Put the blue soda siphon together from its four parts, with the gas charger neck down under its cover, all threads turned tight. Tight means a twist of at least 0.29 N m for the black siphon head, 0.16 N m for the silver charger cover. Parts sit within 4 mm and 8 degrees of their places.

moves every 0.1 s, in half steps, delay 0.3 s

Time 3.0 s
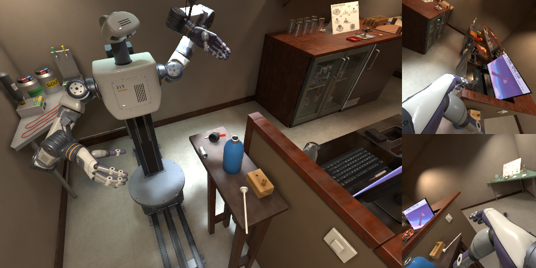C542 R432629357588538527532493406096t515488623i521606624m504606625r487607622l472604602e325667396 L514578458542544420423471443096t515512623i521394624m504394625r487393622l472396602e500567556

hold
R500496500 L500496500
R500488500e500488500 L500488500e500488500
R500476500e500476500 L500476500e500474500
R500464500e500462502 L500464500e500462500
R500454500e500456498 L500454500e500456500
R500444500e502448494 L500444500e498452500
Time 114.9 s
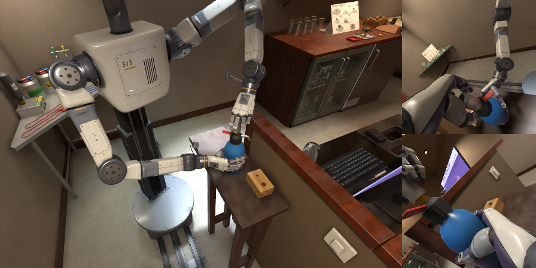C542 R533679415573508568568500427089t515497625i521604624m504599626r488601623l472605601e412650369 L533637413500600500526500597041t515482625i524426626m506425625r490459566l479461559e542527490

L502500500t500495500i500506500m500505500
Lt500495500i500506500m500505500
Lt500500499i499501499m500505500
Lt500494498i499504498m500502499
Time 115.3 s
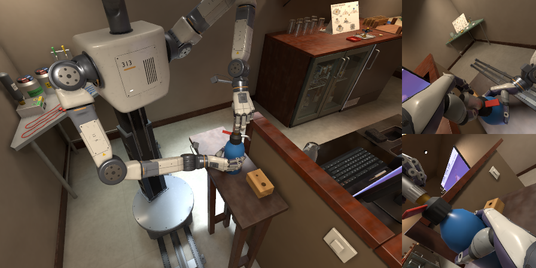C542 R533679415573508568568500427089t515497625i521604624m504599626r488601623l472605601e412650369 L533637414500600500485500599029t515476625i524433626m506432625r490459566l479461560e537519481

L500502500500504500500t501486497i499507498m500504498r500500498l500500498
L500500500500518500500t501481496i499509498m500506497r500500497
L500500500500540500500t501485497i499508498m500505498l501500497
L498500498500568500500t501485496r500500497
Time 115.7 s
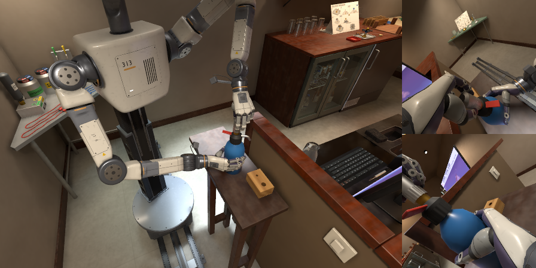C542 R533679415573508568568500427089t515497625i521604624m504599626r488601623l472605601e412650369 L533637413500600500485500599026t515475624i524434625m506434625r490459565l479461559e537520481

L498500500500590500500r500500497l501500498
L500500500500604500500t501484496i498508498m500506498r500500497l500500498
L502502502500610500500t502482495i498509497m499507497r500500497l500500498
L500500502500612500500t502480494i498510497m499508497l500500498
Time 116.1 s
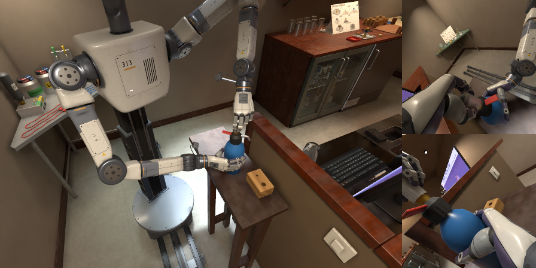C542 R533679415573508568568500427089t515497625i521604624m504599626r488601623l472605601e412650369 L533637413500600500527500596025t515475624i524435625m506434625r490460562l479461556e543529491

L500500500502614500500r500499497l500499498
L498500500502612500500l500499498
L498500500502612500500t501481495l500499498e516520409
L498500500500608500500t500481495r499499499
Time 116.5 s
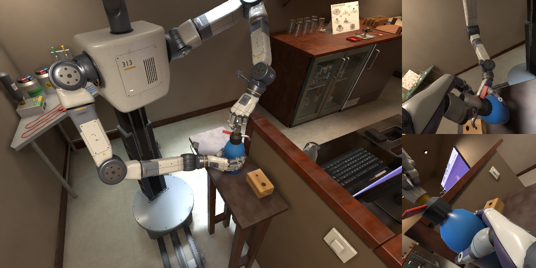C542 R533679415573508568568500427089t515497625i521604624m504599626r488601623l472605601e412650369 L533637414501600499581500558024t516474624i524434625m505434625r491460559l479460554e549541493

L500500500502598500500t500486496i499508498m500506498
L500500500502578500500t500495499i500503499m500502499r500499500
L498500500502552500500t500501500i500499500m500499500r501501501l500500501
L500500502500510500500t500503500i500497500m500497500
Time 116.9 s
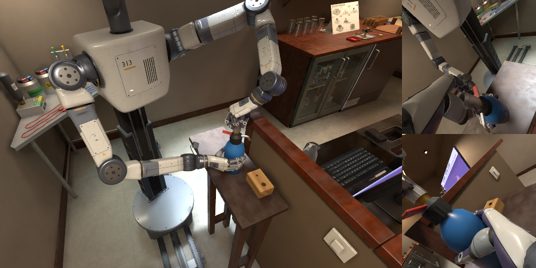C542 R533679415573508568568500427089t515497625i521604624m504599626r488601623l472605601e412650369 L533637414500600499599499486024t516474624i524434625m505434625r490458557l479459551e552546477

L500500502500470500500t499504500i500495500m500495500
L500500502500434500500t499509500i500488500m500490500r499500503l501501503e505504557
L500500500500410500500t499507500i500491500m501492500r499501504l500501504
L500500500500396500500i500495500l500501503
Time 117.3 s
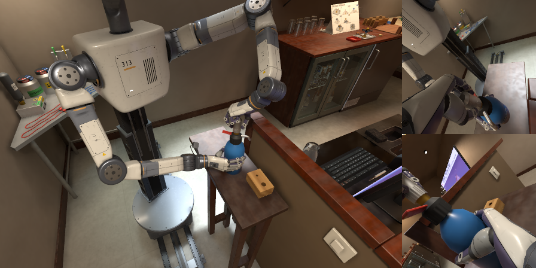C542 R533679415573508568568500427089t515497625i521604624m504599626r488601623l472605601e412650369 L533637414500600500594500466031t516477625i524431625m505431625r491459558l478459552e552545469

L500500500500388500500t500501500r500502503
L500500500498388500500r500500502l500500502
L500500500498386500500r500500502e477474578
L498498498498388500500r500500502
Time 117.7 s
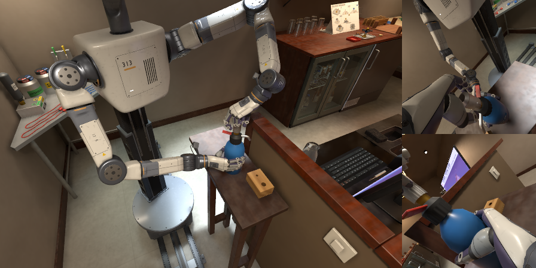C542 R533679415573508568568500427089t515497625i521604624m504599626r488601623l472605601e412650369 L533637414501600501594499533046t515484625i524422626m506423625r490461562l478461556e551544485

L498500498498388500500t500494500i500505500m500504500r500499503l501500502
L498498498498394500500r500499502
L500498500500404500500t500495500i500506500m500504501
L504500500500424500500t500495500i500506500m500504501
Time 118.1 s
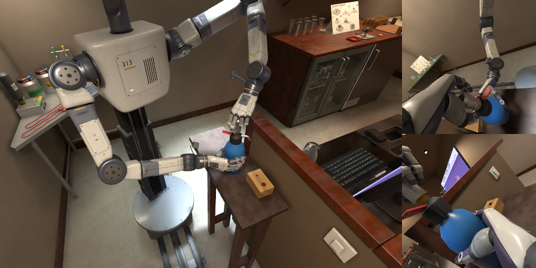C542 R533679415573508568568500427089t515497625i521604624m504599626r488601623l472605601e412650369 L533637414500600500543500590044t515483625i524423626m506424625r490460565l478461558e546534494

L504502502500444498500t500496500i500506500m500505500
L502502502500470498500t500495500i500506500m500506500
Lt500500499i500506500m500506500
L502500500t500501500i500501500m500506500
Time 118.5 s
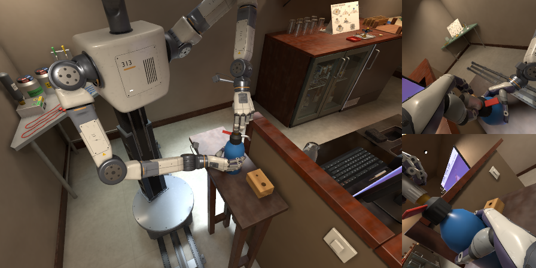C542 R533679415573508568568500427089t515497625i521604624m504599626r488601623l472605601e412650369 L533637413499600500493500600032t515477625i524431626m506429626r490460566l479461559e539522484

Lt501492498i499504498m500503498
Lt501483496i499506498m500504497r500500497l500500498
L500502500500510500500m500504497
L500500500500528500500t501486497m500506498r500500497l501500497
L498500498500554500500i499507498r500500497
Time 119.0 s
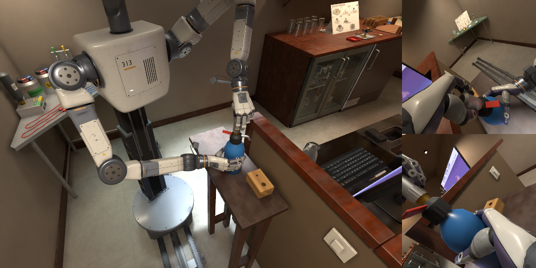C542 R533679415573508568568500427089t515497625i521604624m504599626r488601623l472605601e412650369 L533637414500600500484500599026t515476624i524434625m506434626r490460566l479461559e537519480

L498500498500580500500r500500497l501500498
L500500500500598500500r500500497l500500498
L502500502500608500500t501484496i499507498m499506498r500500497l500500498
L502500502500612500500t501482495i498508498m499507497l500500498
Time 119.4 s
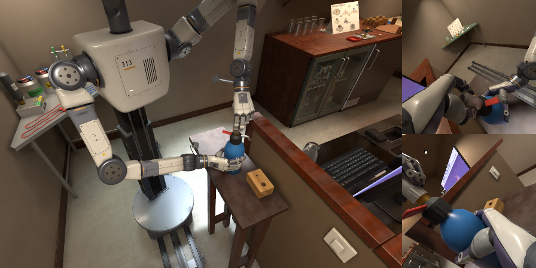C542 R533679415573508568568500427089t515497625i521604624m504599626r488601623l472605601e412650369 L533637413500600500510500599025t515475624i524435625m507434625r490460562l479460556e542526489

L500500500500614500500t501481495i498509498m500508497r500499498l500499498
L498500500502614502500r500499498l500499498
L498500500502614502500
L498500500502610500500i499510497r499499499l500499499
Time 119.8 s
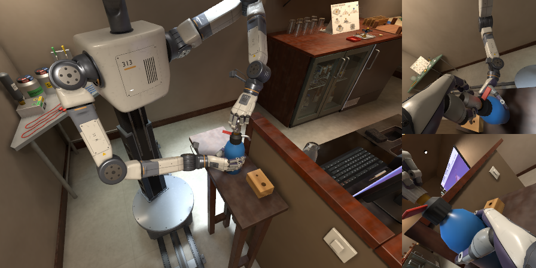C542 R533679415573508568568500427089t515497625i521604624m504599626r488601623l472605601e412650369 L533637414501600500568499573025t515474624i524435625m506434625r490460559l479460554e549541495

L498502500500604500500
L498500500500588500500t500491498i499505499m500504499
L498500500502566500500t500499500i499500500m499500500r501501500l500501500e497504444
Lt500502500i500497500m500498500
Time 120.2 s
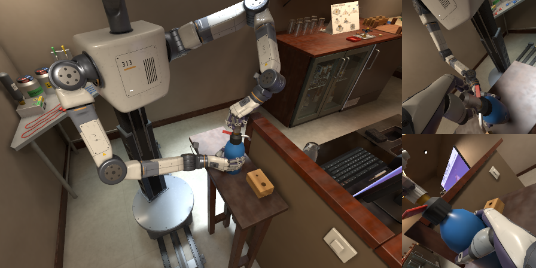C542 R533679415573508568568500427089t515497625i521603624m504599626r488601623l472605601e412650369 L533637414501600499600499495025t515474624i524435625m506434625r490459557l478459551e552546475

L500500500500490500500t500503500i500495500m500496500
L500502500500452500500t499509500i500488500m501489500r500500502l500500502
L500500502500420500500t499509500i500491500r500501504l501501504
L500500500500402500500t499505500m500494500r499500507l500501503
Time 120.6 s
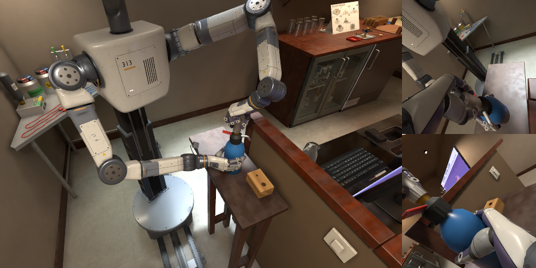C542 R533679415573508568568500427089t515497625i521603624m504599626r488601623l472605601e412650369 L533637414500600500591500458028t516476625i524433626m506433625r491460557l478459551e552546468

L500500500500392500500l501501505e496496596
L500500500498388500500
L500498500498386500500r500500502l500500503
L498498498498388500500r500500502l500500502
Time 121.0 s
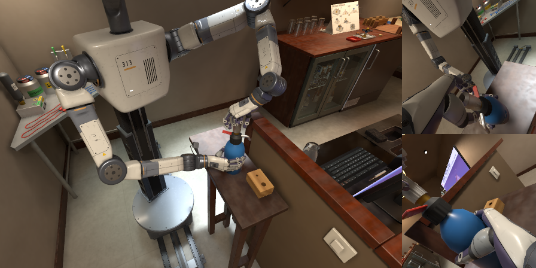C542 R533679415573508568568500427089t515497625i521603624m504599626r488601623l472605601e412650369 L533637414500600500600500505047t515484625i524423626m507423625r491460561l478460555e552545478

L498498498498388500500
L498500498498392500500t500494500i500505500m500505500
L500500498500396500500
L502500500500412500500t500495500i500505500m500505500
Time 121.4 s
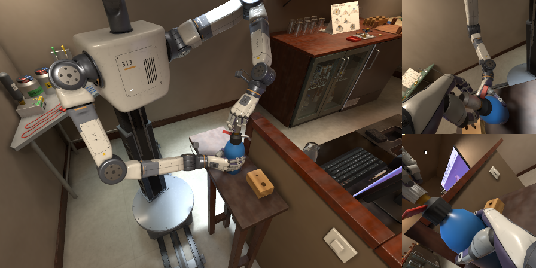C542 R533679415573508568568500427089t515497625i521604624m504599626r488601623l472605601e412650369 L533637414500600500567499574047t515484625i524423625m506422625r490460565l479461559e549541494

L504500500500434498500t500495500i500505500m500505500
L502500502500458498500t500496500i500505500m500505500
Lt500495500i500505500m500505500e491490483
Lt500500499i500506500m500505500
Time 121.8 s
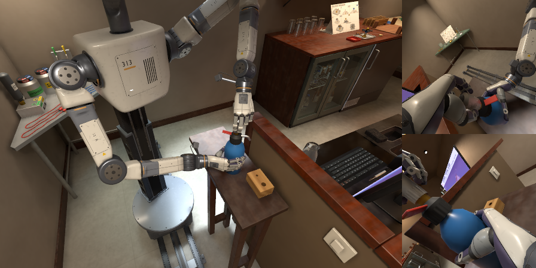C542 R533679415573508568568500427089t515497625i521603624m504599626r488601623l472605601e412650369 L533637413500600500503500600036t515479625i524428625m506427625r490460566l479461560e540523485

Lt500501500i500506500m500501500
L500500500500500500500t501494499i499502499m500502499
L500500500500504500500t501485497i499504498m500505498r500500497l500500498
L500500500500520500500t502481495i499506497m500507497l501500497
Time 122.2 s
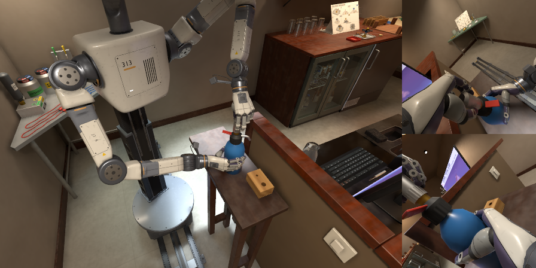C542 R533679415573508568568500427089t515497625i521603624m504599626r488601623l472605601e412650369 L533637414500600500484500599028t515477624i524434626m506433626r490460566l479461560e537519480

L500500500500540500500t501486497m500506498r500500497
L498500498500568500500t501486497r500500497l501499497
L498500498500590500500i499507499m500506498r500500497
L500500500500604500500t501484496m500507498r500500497l500500498
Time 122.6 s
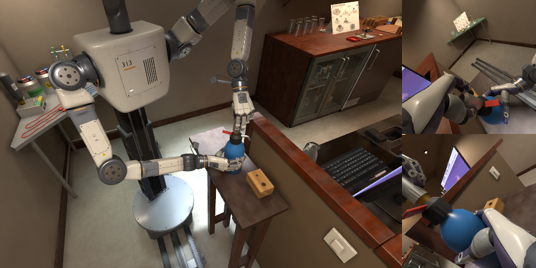C542 R533679415573508568568500427089t515497625i521603624m504599626r488601623l472605601e412650369 L533637414500600500493500600025t515474624i524434625m506433625r490460563l479461557e539522484

L502502502500608500500t501482495i499507498m500508497r500500497l500500498
L500502502500612500500t501480495i499508498l500500498
L500500500502614500500r500499498l500499498e532554448
L498500500502614502500r500499498
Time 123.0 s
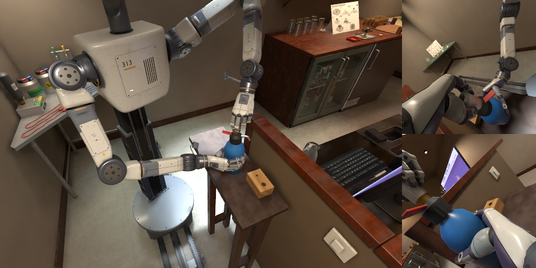C542 R533679415573508568568500427089t515497625i521603624m504599626r488601623l472605601e412650369 L533637414501600500553500585025t515474624i524434625m506434625r490460560l479460554e547538494

L498502500502612502500l500499499
L498502500502606500500
L498502500502598500500t500486496i499507498m500507498r500499499
L498502502502578500500t500495499i500502499m500502499r500499500
